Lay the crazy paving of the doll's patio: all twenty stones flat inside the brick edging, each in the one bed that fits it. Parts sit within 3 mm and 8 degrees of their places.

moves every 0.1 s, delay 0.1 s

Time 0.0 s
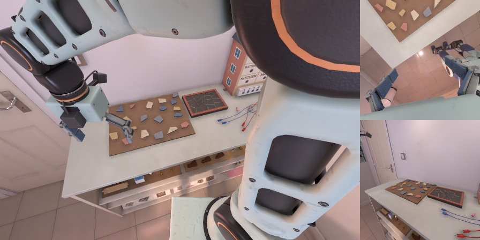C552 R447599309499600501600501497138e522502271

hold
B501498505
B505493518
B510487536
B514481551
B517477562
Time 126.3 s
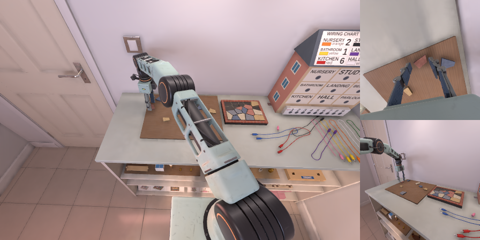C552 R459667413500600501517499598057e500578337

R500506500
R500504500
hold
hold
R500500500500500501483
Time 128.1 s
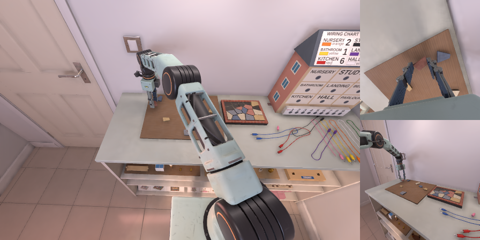C552 R466661414500600502526498596044e505568337

R557495503500522500500
R559499503500523499500
R561500503499524500500
R560500504499523500500
R561499504500524499500
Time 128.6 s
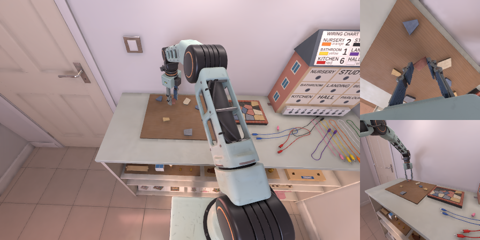C552 R499658415500600501567499575044e523553337

R560499504500524499500
R561500504500524499500
R562500504500524499500
R560500503500523500500
R559500503500523500500
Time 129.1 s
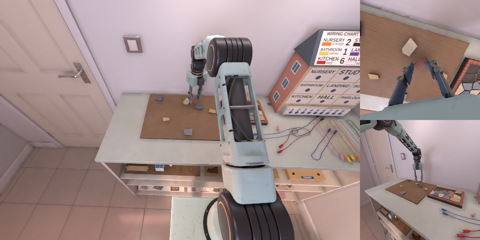C552 R532658417501600501592499538044e537551337

R560500504500524499500
R559500504500524499500
R560501504500523500500
R561503504500524500500
R557505504501523500500
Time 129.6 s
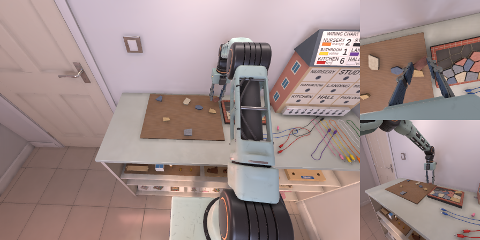C552 R566658419501600500600499494044e551558339

R553507503500521499500
R545508503500517499500
R533507503500513499500
R519504501501508499500
R509502501
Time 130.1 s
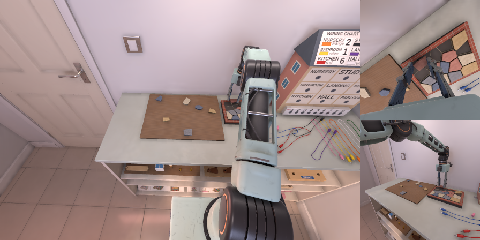C552 R588661420501600499593499463044e560568340

R503501500500501500500
hold
R500500500
hold
hold
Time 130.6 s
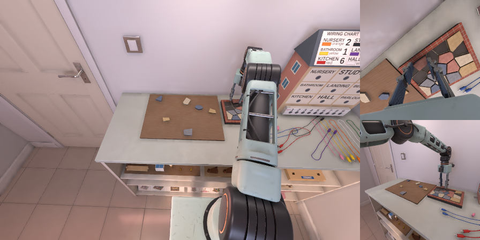C552 R591662421501600500592499460044e562570341

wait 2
R501503500
R501507499501500500500
R501508499501500501500
R500506500
R500505500
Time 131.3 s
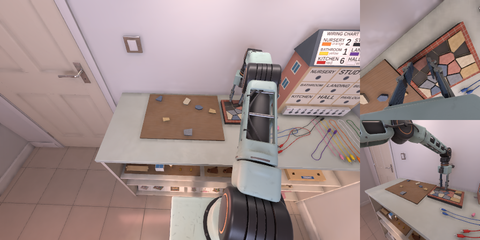C552 R591664420501600501592500460044e562570340

R500503501
R500501500
hold
R500500500
hold
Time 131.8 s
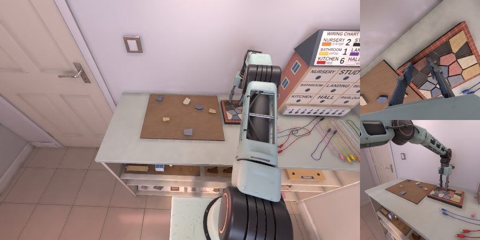C552 R591666420500600501592500460044e562571341

R500500500500501500510
R500500500500501500507
hold
R500500500
R500500499
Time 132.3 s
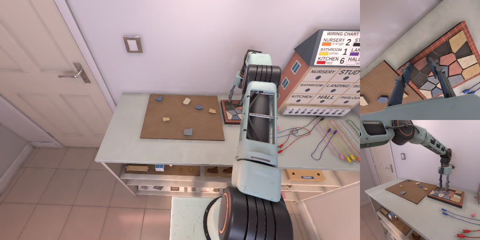C552 R591666420500600501591500460051e562571341

R498495498
R495489497500501500500
R488486491500505500500
R479487484500509500503
R468490476500513500500
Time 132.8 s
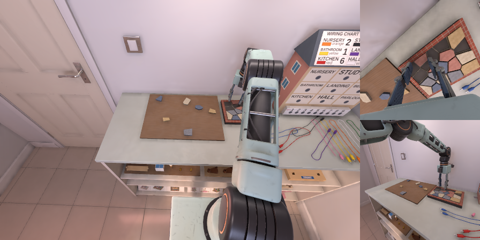C552 R587661417500600501589500455051e558560338

R461493469500516500500
R457497465500517500500
R454499464499518500500
R453500463499519500500
R452500463499519500500
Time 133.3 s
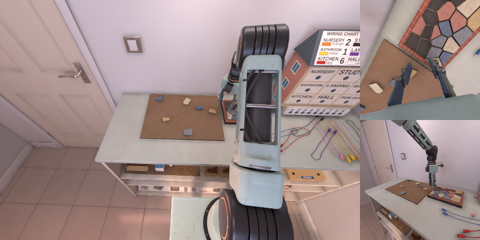C552 R567659403500600502574501432054e546541331

R454499463499519500500
R453500463498519500500
R454501464498519500500
R453503464499519500500
R455505465500518500500
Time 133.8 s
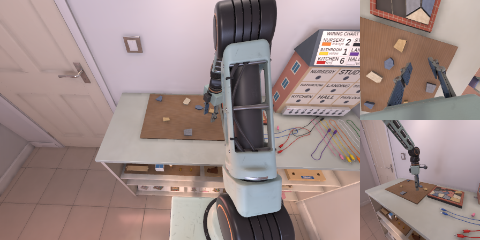C552 R542659383501600501545501411054e528528321

R459507467499516500500
R466508473499514500500
R473508480499511500500
R485505488499506500500
R493502494
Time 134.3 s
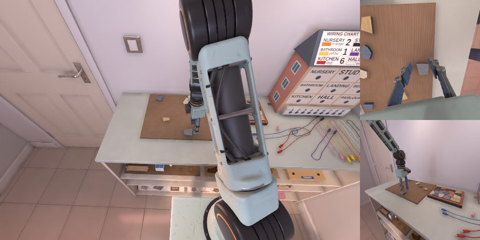C552 R520663366501600501516501401054e514524313

R498501498500501500500
hold
hold
hold
hold
R499504501500499501500
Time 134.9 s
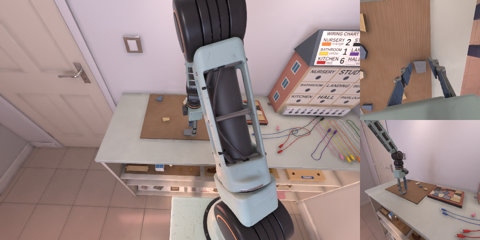C552 R519664365501600501515500401054e513524312

R498509501
R498512501500499501500
R499511500
R500507499
R500504500
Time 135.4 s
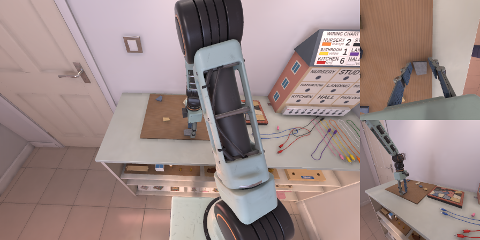C552 R519668365500600500516500401054e514526315

hold
hold
R500500500500500500482
hold
hold
hold
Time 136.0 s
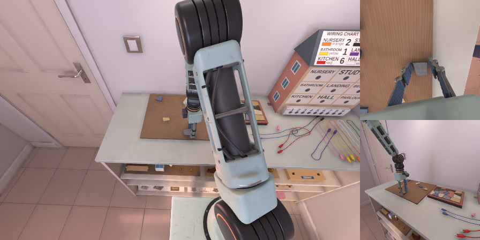C552 R518669366500600501516501401048e514527316

hold
hold
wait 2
R501491501500498500500
R503482502500495501500
R508478507500488501500
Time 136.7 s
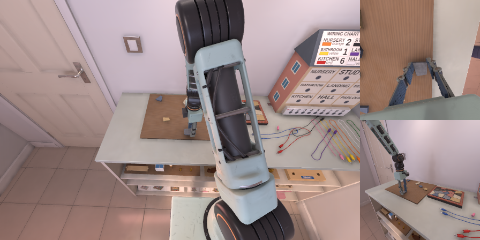C552 R519665366500600501520501402042e515524314

R513480512500480500500
R518485519500470500500
R523491523500461501500
R528496525499456501500
R530499527500454501500
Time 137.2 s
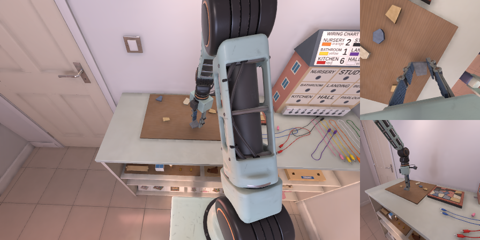C552 R530658376499600500572501431042e527524317

R528501527501454501500
R528500527501454501500
R529500527501453500500
R529500527501453500500e526516514
R528501527501453501500e525518513
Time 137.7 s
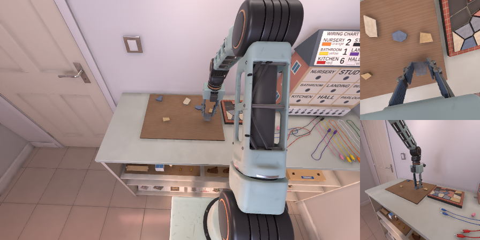C552 R546658391499600499599501511042e543532325

R528500527501453501500e527520512
R529500527501453500500e529521511
R529500527501454500500e527523511
R529502528501453500500
R528503527501453500500
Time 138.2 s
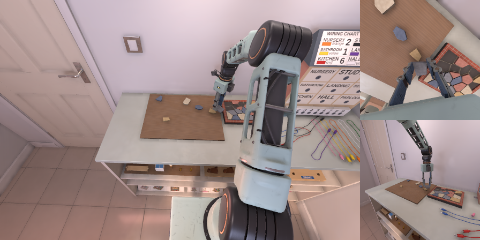C552 R562658405499600499555501584042e558544331

R527505526501454500500
R525507524501458500500
R522508520501465500500
R516507515501474500500
R509504509501484500500
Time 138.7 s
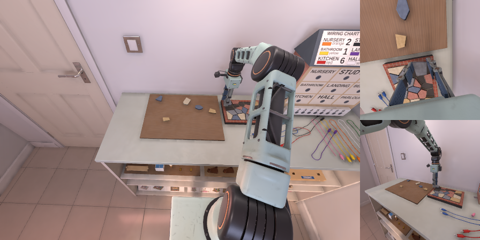C552 R574661417500600499488501599042e566560336

R504502505500492500500
R501501502
hold
R500500500
hold
hold
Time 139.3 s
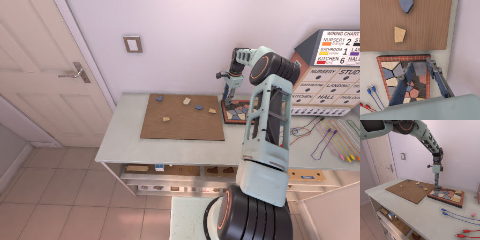C552 R575662418500600499481501598042e567563337

R500500500500499500500
hold
hold
R500503500501500500500
R501505500
R501506499501500499500
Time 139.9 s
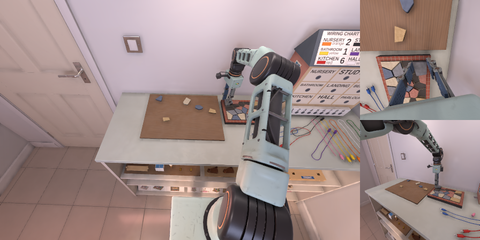C552 R575663418500600499480501598042e567562337

R500507499501500500500
R500505500
R500502500501500500500
hold
hold
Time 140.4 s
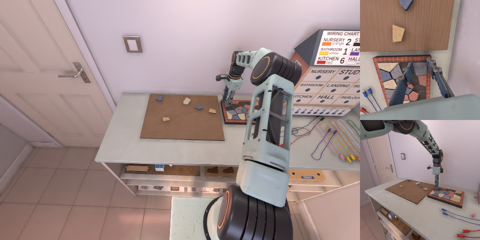C552 R575665418500600501480499598042e567562336

hold
R501500500500500500510
R500500500500500500506
R500500500
hold
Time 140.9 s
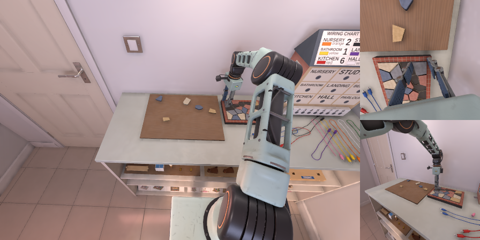C552 R575665418501600501480499598048e568562336

R499497500
R498492500500502500500
R492488500500509500500
R483488501499517500500
R472490502499527500500
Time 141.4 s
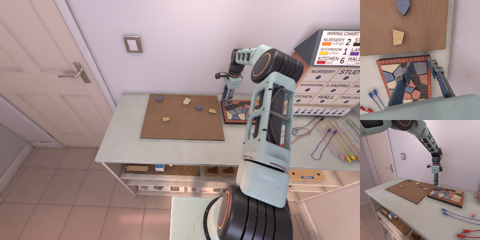C552 R573662418501600501489499599048e566560336

R464492503500537500500
R457495502500545500500
R454498502499548500500
R452500503499550499500
R452501503499550499500
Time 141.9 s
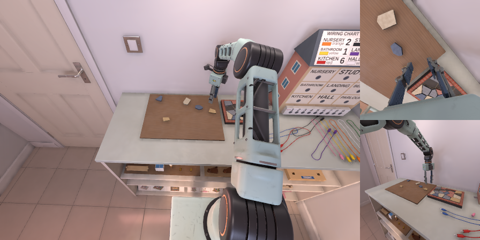C552 R551659420501600500561499579048e553555338

R453501503500549500500
R453502503500549500500
R454504503500548500500
R454507503500547499500
R462508503500541499500
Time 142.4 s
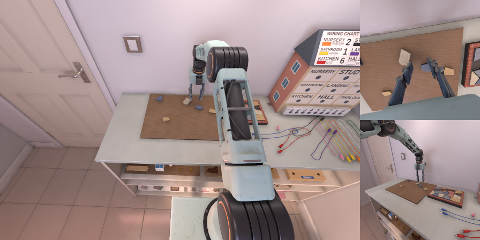C552 R523660421501600499600499491048e530559341

R469508502500533500500
R480506501501522500500
R489504500501512500500
R495501501500505500500
R499500501
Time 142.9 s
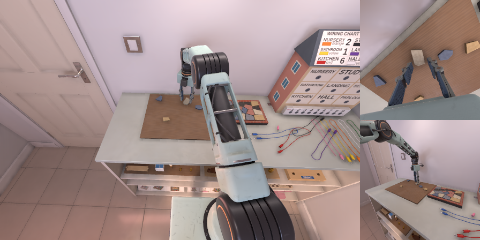C552 R513663422501600500590499456048e523563341

hold
R500500499500500501500
hold
hold
hold
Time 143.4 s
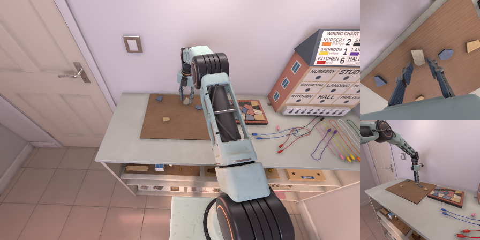C552 R513663422500600499589500455048e524563341

R500505501501500500500
R499509501502501499500
R499510500
R499509500501500500500
R500507500
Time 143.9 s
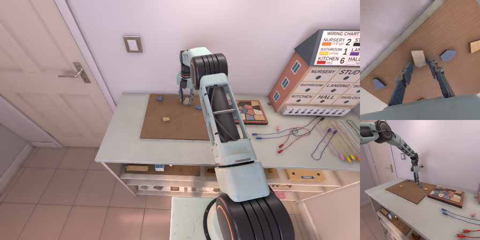C552 R513667422501600501589500455048e523563341

R500504500
R500501500
R500500500500500500483
hold
hold
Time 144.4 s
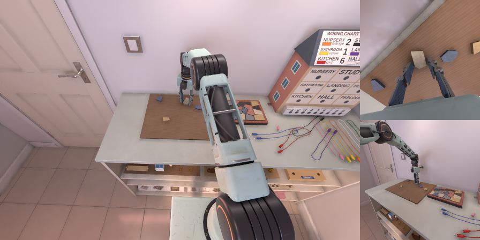C552 R513668422500600501589500455036e523564341

hold
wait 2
R502492500500498500500
R506483499500495500500
R514478497500488501500
R524479496500478501500
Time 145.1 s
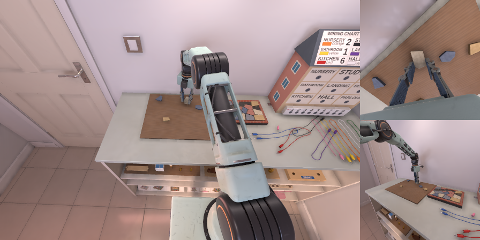C552 R514665422500600501591500458036e524562341

R537484494499467500500
R546490491499460500500
R552496490499454501500
R554498490499451501500
R554500490500450501500
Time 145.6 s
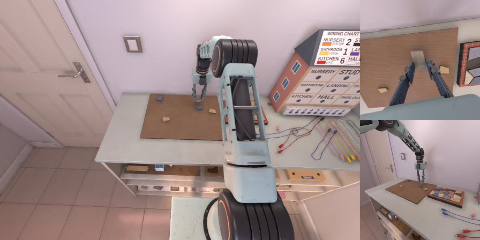C552 R537658418499600501596501530036e543551337

R553500490500451501500
R554501490500451500500
R554503490500451500500
R552505490500452500500
R549506491500455500500
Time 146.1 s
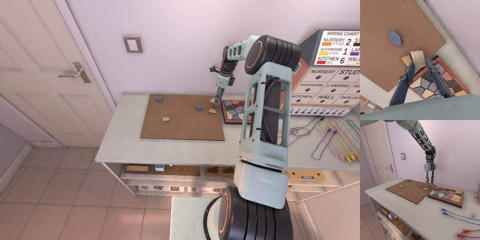C552 R567658412499600499535501594036e564551333

R541507493500463500500
R529507495500473500500
R518505497500483500500
R509502499501491500500
hold
